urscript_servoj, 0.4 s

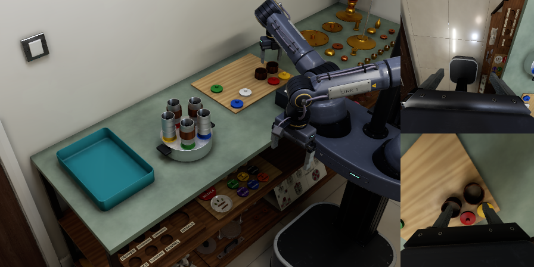R joints 101 48 -41 68 47 63 -26, -214 -665 889, 0 0 -100, -87 50 0, 72. L joints -40 37 -4 79 -14 77 41, 444 -33 1129, 0 0 -100, 0 -100 0, 110. Torso joints 576. Base. Camera 1230 483 2011, -49 -57 -66, -75 66 -2
servoj([1.7543, 0.8298, -0.7187, 1.1888, 0.8279, 1.0963, -0.4605]) # right
rq_move(88) # right
servoj([-0.7054, 0.6490, -0.0782, 1.3775, -0.2374, 1.3368, 0.7192]) # left
rq_move(0) # left
set_torso([0.576])
set_base([0.000, 0.000, 0.0000])

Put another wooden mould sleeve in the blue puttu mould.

servoj([1.8243, 0.8931, -0.7076, 1.0762, 0.8401, 1.1317, -0.4350]) # right
set_base([0.000, 0.000, -0.0003])
